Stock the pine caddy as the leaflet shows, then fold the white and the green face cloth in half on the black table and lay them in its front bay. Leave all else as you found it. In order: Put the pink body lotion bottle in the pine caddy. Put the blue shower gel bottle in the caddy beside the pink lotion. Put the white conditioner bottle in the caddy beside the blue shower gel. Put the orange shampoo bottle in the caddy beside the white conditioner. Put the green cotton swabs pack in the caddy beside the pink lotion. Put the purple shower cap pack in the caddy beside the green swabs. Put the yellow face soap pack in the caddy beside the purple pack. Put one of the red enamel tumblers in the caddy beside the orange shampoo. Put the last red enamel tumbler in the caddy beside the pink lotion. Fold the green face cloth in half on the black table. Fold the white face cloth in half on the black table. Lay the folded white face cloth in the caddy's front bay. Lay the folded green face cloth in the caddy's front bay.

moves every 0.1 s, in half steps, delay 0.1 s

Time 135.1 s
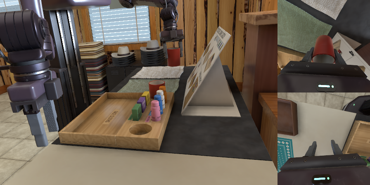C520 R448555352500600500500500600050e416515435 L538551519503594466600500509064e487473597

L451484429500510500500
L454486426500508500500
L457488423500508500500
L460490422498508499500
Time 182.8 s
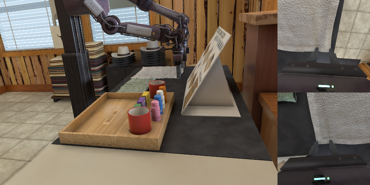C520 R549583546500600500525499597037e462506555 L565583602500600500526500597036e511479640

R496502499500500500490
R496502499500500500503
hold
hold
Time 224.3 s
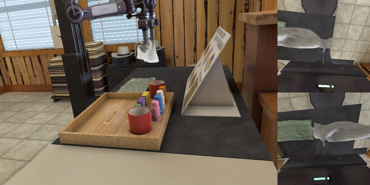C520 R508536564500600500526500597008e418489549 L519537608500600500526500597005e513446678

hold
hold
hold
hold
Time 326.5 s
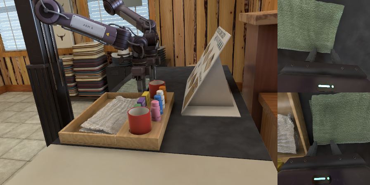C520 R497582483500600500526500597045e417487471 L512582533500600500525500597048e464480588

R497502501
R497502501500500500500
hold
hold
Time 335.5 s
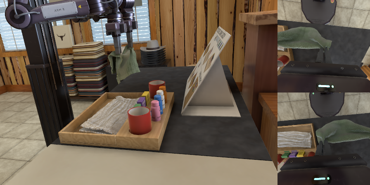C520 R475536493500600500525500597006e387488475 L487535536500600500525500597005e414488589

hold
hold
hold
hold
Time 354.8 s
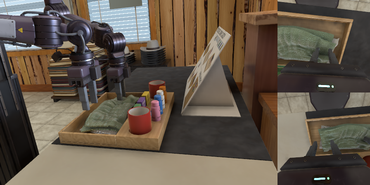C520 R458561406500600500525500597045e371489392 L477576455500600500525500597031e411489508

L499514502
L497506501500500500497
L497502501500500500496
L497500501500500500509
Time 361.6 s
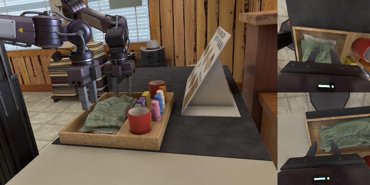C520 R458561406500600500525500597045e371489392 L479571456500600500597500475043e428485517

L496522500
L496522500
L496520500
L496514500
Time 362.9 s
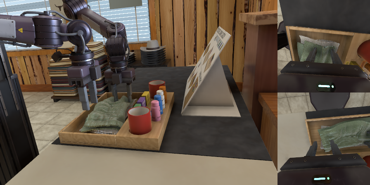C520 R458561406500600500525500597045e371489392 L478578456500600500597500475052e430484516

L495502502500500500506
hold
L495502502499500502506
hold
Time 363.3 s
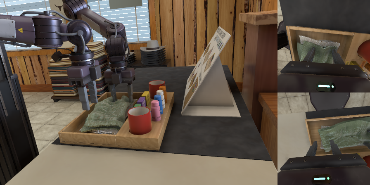C520 R458561406500600500525500597045e371489392 L478578456500600500597500475063e429484517

L495502502500502500505
hold
L495502502500500500506
hold
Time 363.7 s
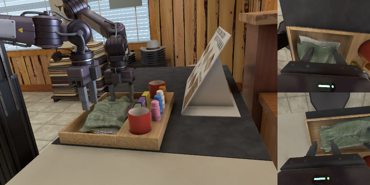C520 R458561406500600500525500597045e371489392 L477578456500600500597500475073e429484517

hold
hold
L493502502
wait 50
L500502500
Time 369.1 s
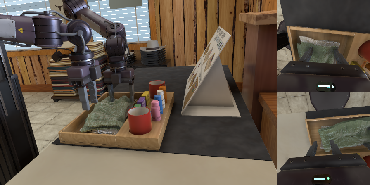C520 R458561406500600500525500597045e371489392 L477578456500600499597500475073e429484517

L503502499
L505500498
L507500498
L509502499
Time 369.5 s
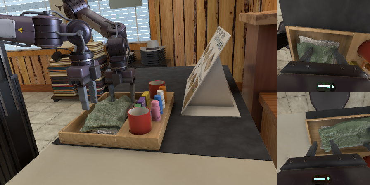C520 R458561406500600500525500597045e371489392 L478578456500600500597500475074e430484516

L509500499
L505500498
hold
L500500500
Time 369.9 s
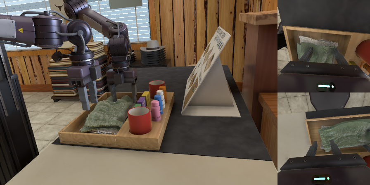C520 R458560406500600500525500597045e371489392 L479579456500600500597500475074e431484515

hold
L500498500
L500490500
L500480500
L500474500
L497470501
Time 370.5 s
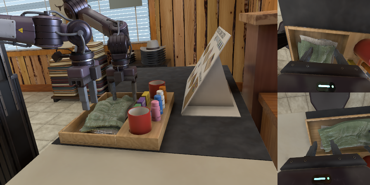C520 R458561406500600500525500597045e371489392 L480576456500600500597500475074e430484516

L496472500500494500500
L496478500500490500500
L496484500500486500500
L496488500500484500497
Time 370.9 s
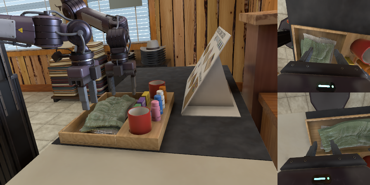C520 R458560406500600500525500597045e371489392 L479570456500600499598500480074e428485516

L495492502502478501500
L493492502500472500500
L493492502500468500500
L492492503500468500500
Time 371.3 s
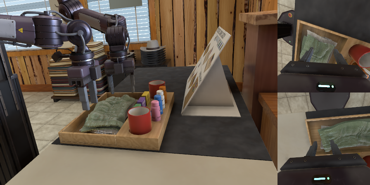C520 R458561406500600500525500597045e371489392 L478569456500600500600500502071e423486515

L493492502501466498500
L493492502501466498500
L492492503500466500500
L492492503500466500496
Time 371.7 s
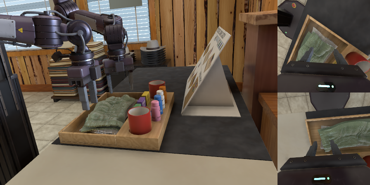C520 R458561406500600500525500597045e371489392 L477567457500600500596500528071e418488515

L491492501500466500500
L493492502500466500500
L492492503500468500500
L493492502500468500500
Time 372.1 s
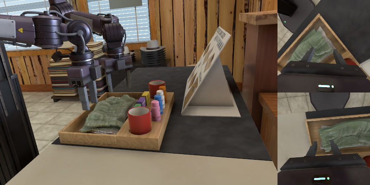C520 R458561406500600500525500597045e371489392 L476566457500600500587500549067e414488514

L491492501500466500500
L493490502500466500497
L492492503500466500500
L493492502501466498500
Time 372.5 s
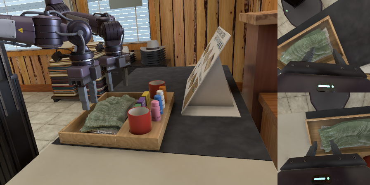C520 R458561406500600500525500597045e371489392 L474564457500600500569500572064e408489512

L493492502500468500500
L492492503500468500500
L492492503500468500500
L492492503500468500497
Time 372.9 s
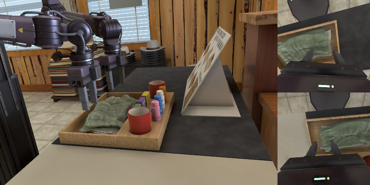C520 R458561406500600500525500597045e371489392 L473562458500600500548500588064e404489512

L493492502500470500500
L493494502500476500500
L496496500501480498500
L496496500501484498500
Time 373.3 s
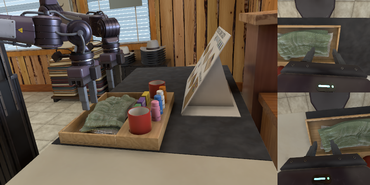C520 R458561406500600500525500597045e371489392 L472561458500600500530500595061e402489512

L496496500500490500500
hold
L499498502500498500500
hold
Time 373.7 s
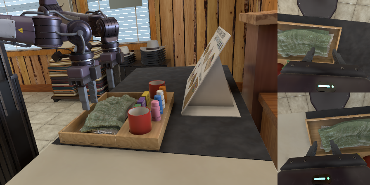C520 R458561406500600500525500597045e371489392 L472561458500600500525500597061e401489512

hold
hold
R488496504500500500503 L488496502
R476494506500500500507 L476494506500500500503
R460492508 L461492512
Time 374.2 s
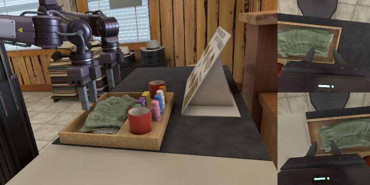C520 R457560406500600500525500597045e369489392 L471560459500600500525500597061e400489513

R446488511500500500513 L448488516500500500505
R434484515 L436484520
R427482516500500500506 L429482522
R426484514 L427484523
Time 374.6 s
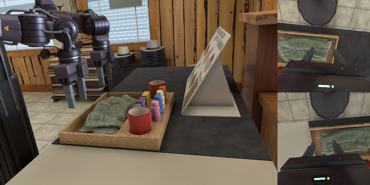C520 R445557409500600500525500597064e356486390 L458557462500600500525500597066e389486521

R430484515500500500505 L429484522500500500504
R438486514 L439486519
R448488512 L451488515
R463492507500500500500 L466492510
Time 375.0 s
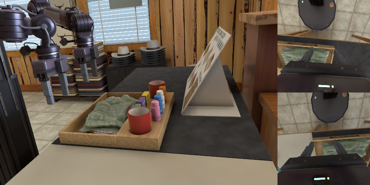C520 R431554411500600500525500597069e347482385 L445554466500600500525500597070e383482529

R477494504 L478496506
R490498503 L488498502
R497500501 L496498500
hold
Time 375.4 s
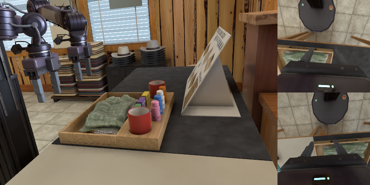C520 R426553413500600500525500597069e343479382 L440553468500600500525500597070e381479533

hold
hold
hold
hold
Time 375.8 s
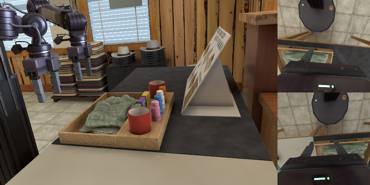C520 R426553412500600500525500597069e343479382 L440553468500600500525500597070e381479533

hold
hold
hold
hold
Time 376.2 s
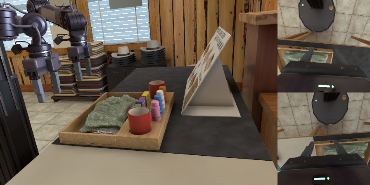C520 R426553412500600500525500597069e343479382 L440553468500600500525500597070e381479533

done
